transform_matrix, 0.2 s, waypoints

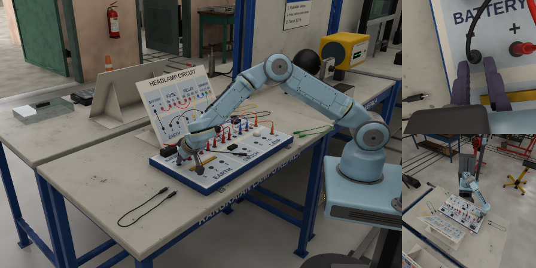R 709 190 27, 50 -26 -82, -47 -88 -1, 18. Base. Camera 335 1231 666, 24 -87 -43, -96 -27 0
matrix: 0.727 -0.470 0.501 0.709 -0.390 -0.883 -0.262 0.190 0.566 -0.005 -0.825 0.027; gripper: 0.018
base: 0.000 0.000 0.000

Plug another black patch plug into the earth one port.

matrix: 0.775 -0.439 0.455 0.682 -0.383 -0.898 -0.215 0.196 0.503 -0.008 -0.864 0.041
